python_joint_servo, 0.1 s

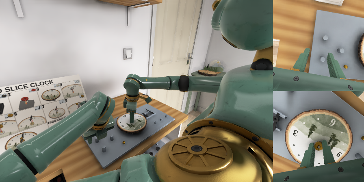R joints 86 11 -79 83 -146 117 165, 524 -16 60, 1 0 -100, -70 71 0, 19. L joints 78 54 -73 129 -157 106 33, 485 206 92, 40 -3 -92, -9 -100 0, 45. Torso joints 250. Base. Camera 85 354 483, 68 -61 -41, -66 -75 3
right.servo_j([1.494, 0.199, -1.372, 1.445, -2.555, 2.050, 2.877])
right.gripper.move(0.019)
left.servo_j([1.367, 0.937, -1.271, 2.244, -2.745, 1.849, 0.572])
left.gripper.move(0.045)
torso.move(0.250)
base.move(0.000, 0.000, 0.000)

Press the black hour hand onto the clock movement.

right.servo_j([1.493, 0.199, -1.372, 1.446, -2.559, 2.053, 2.889])
right.gripper.move(0.000)
